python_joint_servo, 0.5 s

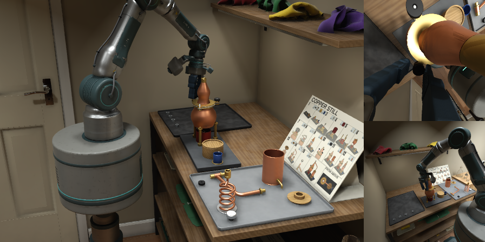R joints -29 28 104 -2 59 -99, 461 226 231, -16 -12 -98, -77 -61 20, 34. Torso joints 272. Base. Camera -52 -1567 825, 23 90 -36, 97 -26 -2
arm.servo_j([-0.499, 0.494, 1.808, -0.033, 1.037, -1.724])
arm.gripper.move(0.034)
torso.move(0.272)
base.move(0.000, 0.000, 0.000)

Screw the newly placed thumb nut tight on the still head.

arm.servo_j([-0.498, 0.487, 1.817, -0.033, 1.032, -1.731])
